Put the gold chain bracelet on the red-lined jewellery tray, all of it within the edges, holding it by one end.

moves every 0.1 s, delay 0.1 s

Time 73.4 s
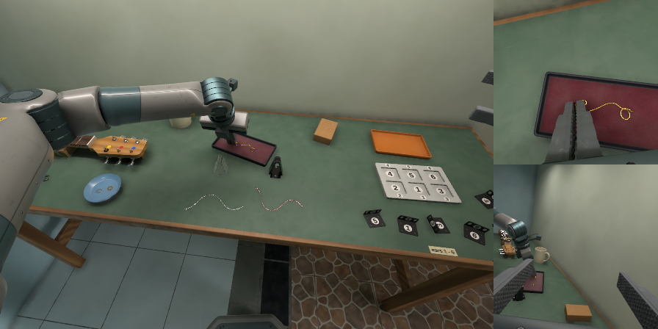C550 R613562346423507563563493577128e651611239 L490637391508591541598500481004e406568331

hold
hold
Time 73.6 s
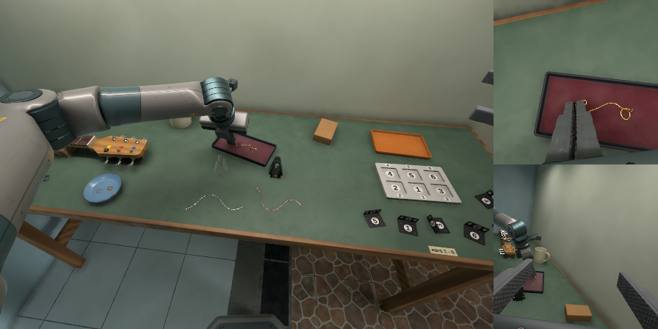C550 R613562346423507563563493577128e651611239 L490637391508591541598500481004e405568331

L499499499500500500514
hold
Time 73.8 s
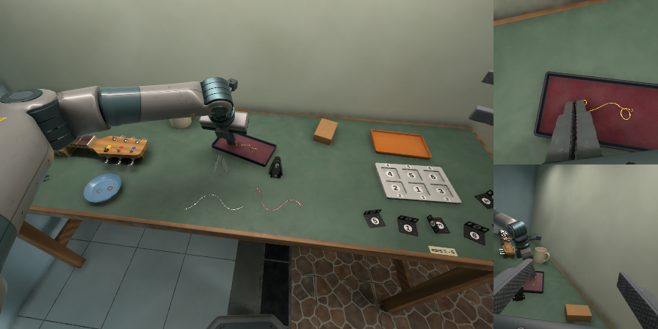C550 R613562346423507563563493577128e651611239 L490637391508591541598500481004e405568331

hold
hold
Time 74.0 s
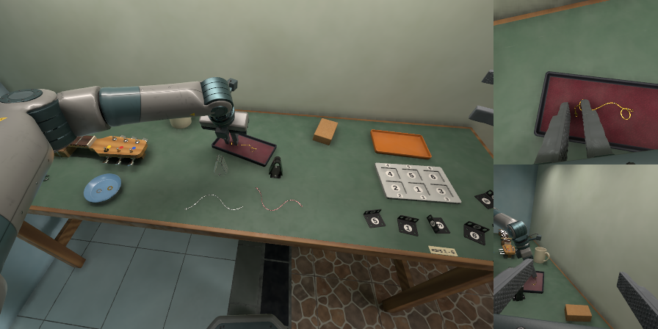C550 R613562346423507563563493577128e651611239 L490637391508591541598500481018e405568331

L500495499
L500488498
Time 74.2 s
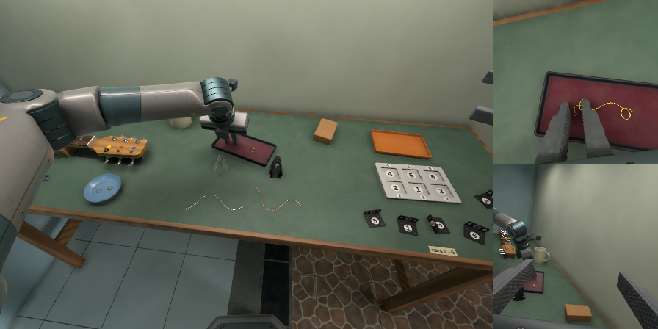C550 R613562346423507563563493577128e651611239 L490637391508591541598500481018e405568331

L499477496500500499512
L498465492
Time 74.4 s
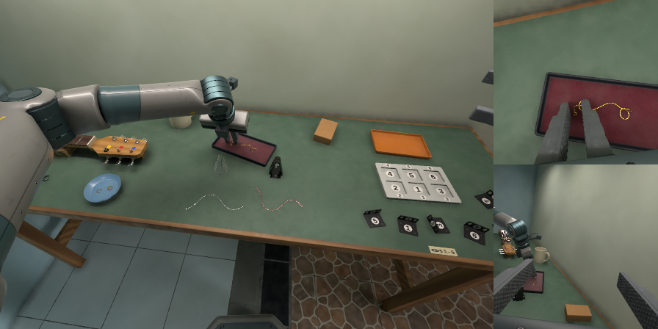C550 R613562346423507563563493577128e651611239 L490635390508591541598500481018e406567331

L496455487500500500528
L495449480
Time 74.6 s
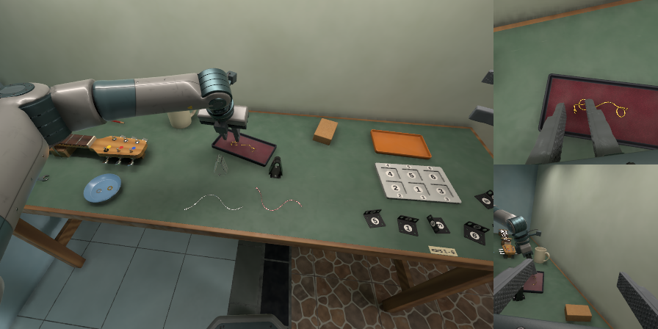C550 R613562346423507563563493577128e651611239 L490631390508591541598500481030e405565331

L495449475500500500518
L495451474
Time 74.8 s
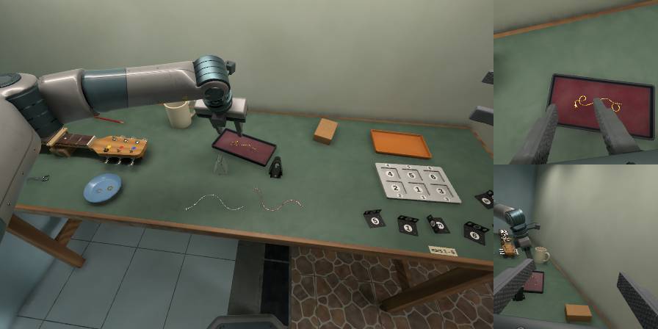C550 R613562346423507563563493577128e651611239 L489621386508591541598500481068e403560331

L495458477500500500508
L495468482e495479498
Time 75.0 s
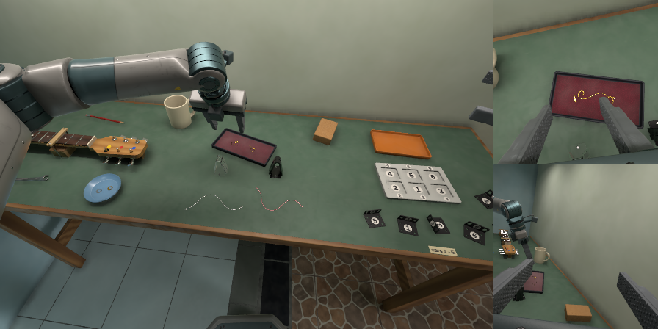C550 R613562346423507563563493577128e651611239 L488613382508591542598500481080e401556331

L497479487
hold
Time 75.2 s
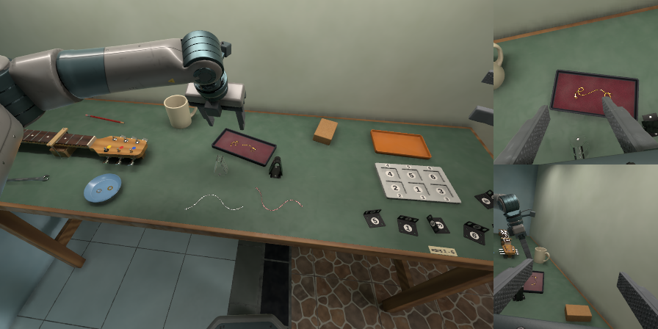C550 R613562346423507563563493577128e651611239 L488609379508590542598500481080e400553330

hold
L499498499
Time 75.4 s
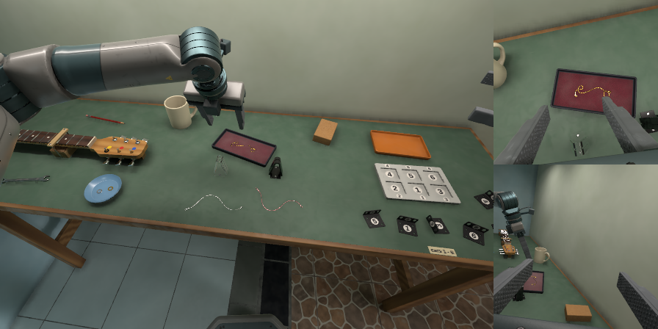C550 R613562346423507563563493577128e651611239 L487607378508591542598500481080e399551330

hold
hold
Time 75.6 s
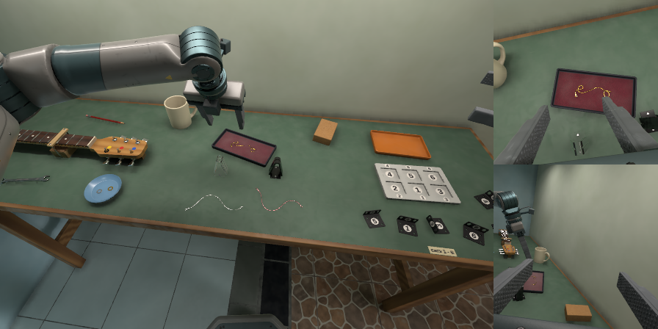C550 R613562346423507563563493577128e651611239 L487607378508591541598500481080e399551330

hold
hold
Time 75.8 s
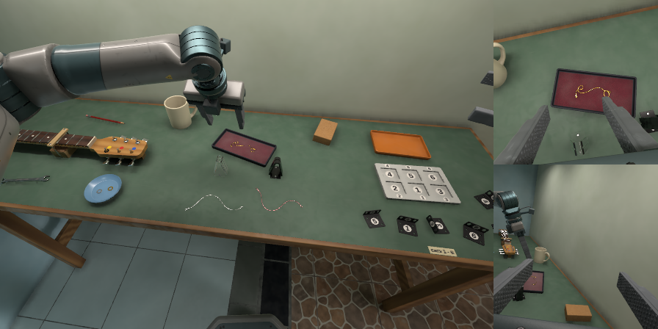C550 R613562346423507563563493577128e651611239 L487607378508591541598500481080e399551330

hold
hold
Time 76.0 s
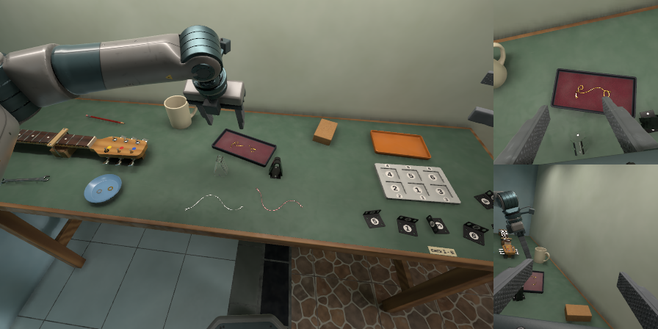C550 R613562346423507563563493577128e651611239 L487607378508591541598500481080e399551330

hold
hold
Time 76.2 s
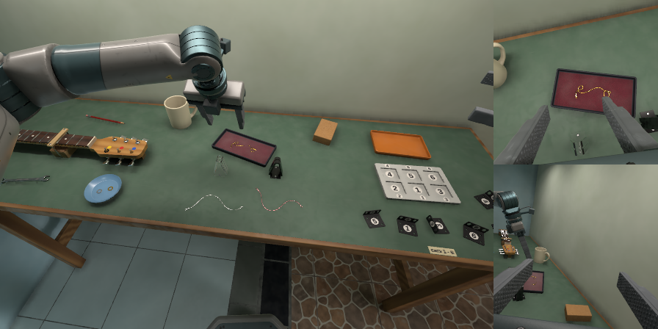C550 R613562346423507563563493577128e651611239 L487607378508591541598500481080e399551330

hold
hold
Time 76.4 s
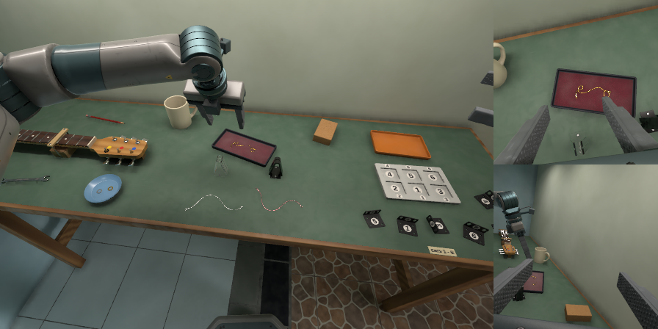C550 R613562346423507563563493577128e651611239 L487607378508591541598500481080e399551330

hold
hold
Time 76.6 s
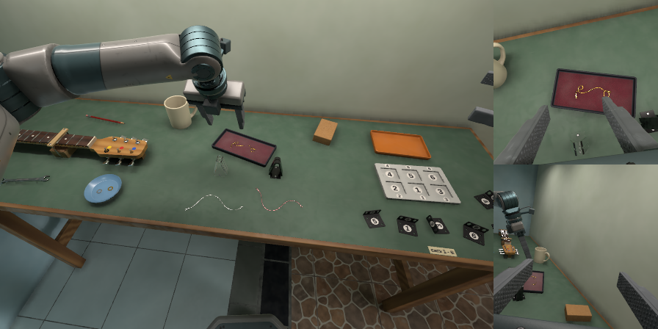C550 R613562346423507563563493577128e651611239 L487607378508591541598500481080e399551330

hold
hold
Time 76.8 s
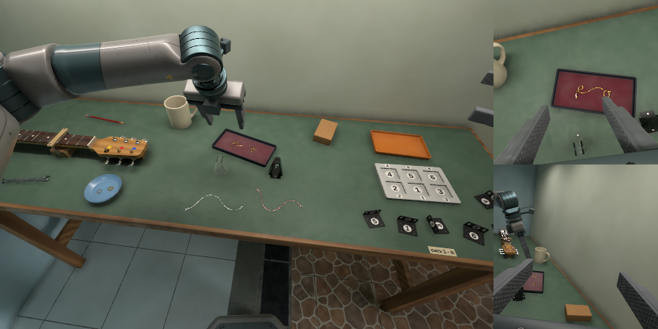C550 R613562346423507563563493577128e651611239 L487607378508591541598500481080e399551330

hold
hold
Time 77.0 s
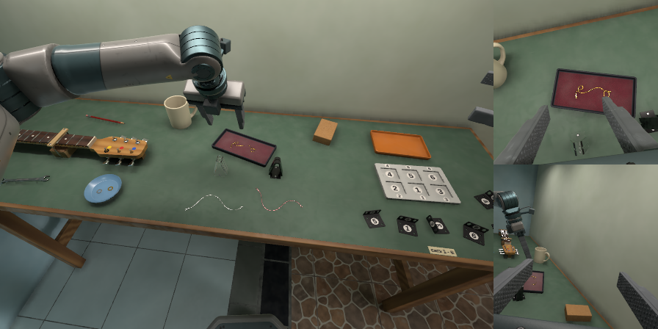C550 R613562346423507563563493577128e651611239 L487607378508591541598500481080e399551330

hold
hold
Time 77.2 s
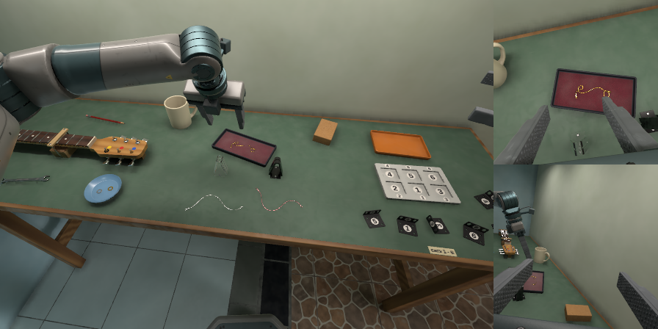C550 R613562346423507563563493577128e651611239 L487607378508591541598500481080e399551330

hold
hold
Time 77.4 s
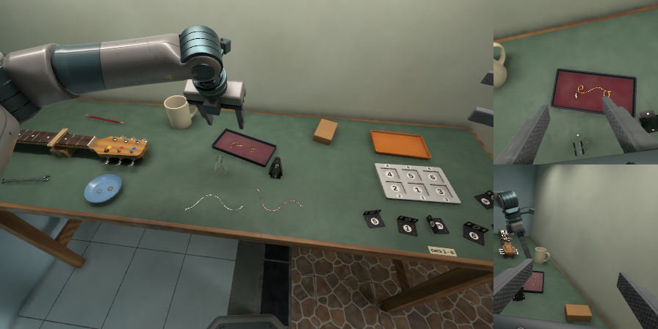C550 R613562346423507563563493577128e651611239 L487607378508591541598500481080e399551330

hold
hold
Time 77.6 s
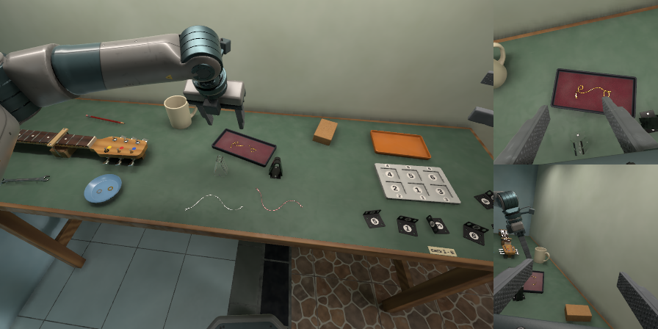C550 R613562346423507563563493577128e651611239 L487607378508591541598500481080e399551330

done
